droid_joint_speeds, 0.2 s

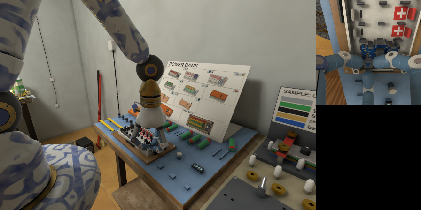R joints -43 24 -45 132 30 35 -4, 394 19 888, 0 -1 -100, 94 -35 0, 18, tips 0 -17 132, 14 8 132, -15 8 132. Torso joints 530. Base. Camera 197 -349 1184, 48 81 -33, 86 -51 -1

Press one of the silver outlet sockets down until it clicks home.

[-0.05, -0.04, -0.05, -0.01, -0.06, 0.04, 0.05, 0.87, 0.000, 0.000, 0.000, 0.000, 0.000, 0.000, 0.000, 0.000, 0.000, 0.000, 0.000, 0.000, 0.00]
